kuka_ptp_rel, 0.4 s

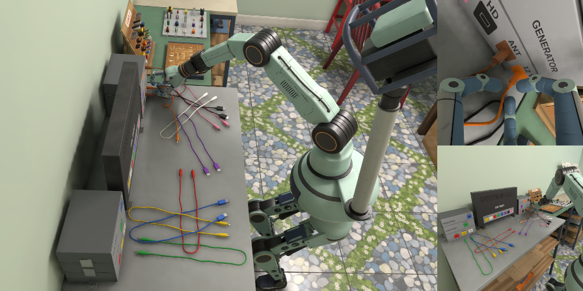R joints 42 47 78 90 33 -51, 606 -417 33, 77 -5 -64, 26 -88 39, 24, tips 0 -22 132, 16 9 133, -17 10 133. Torso joints 171. Base. Camera 481 931 1123, -9 -68 -73, -100 4 9

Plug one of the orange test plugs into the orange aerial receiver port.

PTP_REL {A1 3.08, A2 -6.11, A3 8.44, A4 -4.03, A5 3.17, A6 6.30}
GRIP(23.4)
SET_thumb({thumb_x 0.0, thumb_y 3.4, thumb_z -0.1})
SET_index({index_x 1.4, index_y -0.1, index_z 0.4})
